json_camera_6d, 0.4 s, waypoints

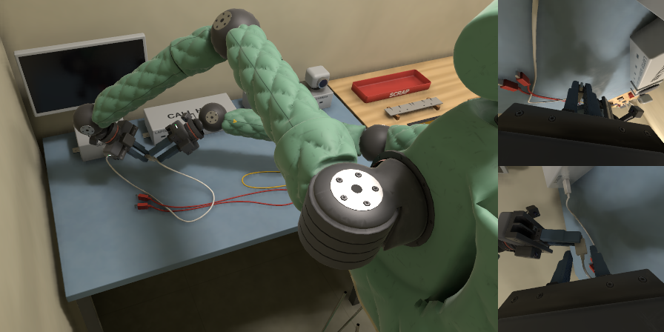R -281 -33 1403, -83 55 7, 37 45 82, 34. L -320 -31 1412, 59 47 66, 34 -88 33, 11. Base. Camera 1042, 5 -73 -69
{"right": {"position": [-0.281, -0.033, 1.403], "rotation": [-0.417, -0.706, 0.572, 0.367, 0.445, 0.817], "gripper": 0.034}, "left": {"position": [-0.320, -0.031, 1.412], "rotation": [-0.733, -0.025, 0.679, 0.336, -0.882, 0.330], "gripper": 0.011}, "base": [0.000, 0.000, 0.000]}

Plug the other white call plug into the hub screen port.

{"right": {"position": [-0.293, -0.024, 1.405], "rotation": [-0.411, -0.703, 0.580, 0.374, 0.451, 0.811], "gripper": 0.034}, "left": {"position": [-0.321, -0.030, 1.413], "rotation": [-0.733, -0.024, 0.680, 0.335, -0.882, 0.330], "gripper": 0.000}, "base": [0.000, 0.000, 0.000]}
